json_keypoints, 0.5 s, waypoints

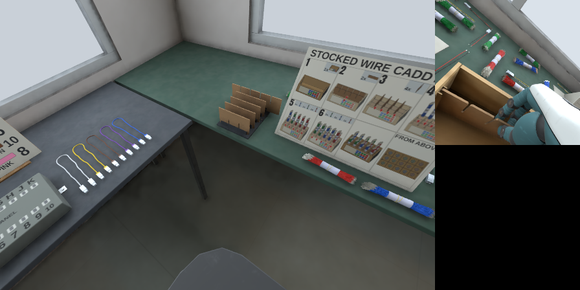R 665 -425 859, 0 -3 -100, 100 -5 0, 0, tips 15 38 125, 28 51 125, 3 54 125, -10 41 58, -21 38 54. Base. Head 37 44. Camera 126 45 1321, 47 43 -77, 59 -80 -9
{"arm": {"points": [664.9, -421.3, 978.7, 654.8, -424.0, 858.8, 674.8, -425.0, 858.8], "thumb": [15.1, 37.9, 124.9], "index": [28.1, 51.0, 125.2], "middle": [3.4, 53.7, 125.1], "ring": [-9.6, 40.9, 57.9], "little": [-20.9, 38.4, 54.4]}, "base": [0.0, 0.0, 0.000], "head": [0.640, 0.764]}

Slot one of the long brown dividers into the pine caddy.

{"arm": {"points": [665.5, -420.5, 978.8, 649.1, -423.7, 859.0, 680.1, -425.3, 858.8], "thumb": [15.1, 33.0, 124.4], "index": [26.5, 59.7, 124.9], "middle": [5.0, 59.9, 124.8], "ring": [-9.5, 39.8, 64.2], "little": [-20.7, 38.4, 56.7]}, "base": [-0.1, 0.0, -0.001]}
